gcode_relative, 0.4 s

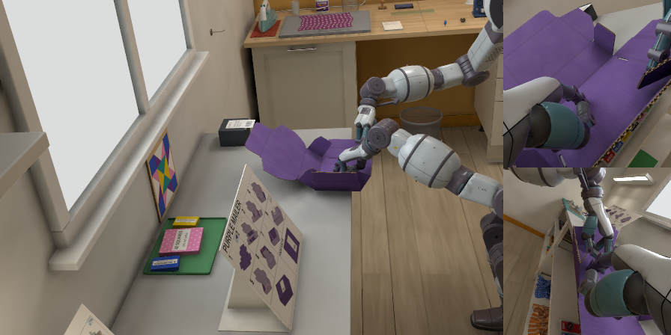R 548 -153 839, 12 33 -94, 31 88 35, 0, tips 44 96 118, 40 139 149, 7 50 80. L 590 68 831, 2 -3 -100, -92 40 -3, 0, tips 45 -96 117, 40 -136 150, 7 -50 80. Base. Camera 580 1923 1941, 17 -86 -48, -98 -13 -11

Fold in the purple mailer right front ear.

T1 G91 G1 X9.4 Y-56.4 Z9.3 A0.3 B-0.4 C-1.6 S0.0
T1 M100 (index) 0.5 -2.6 0.0
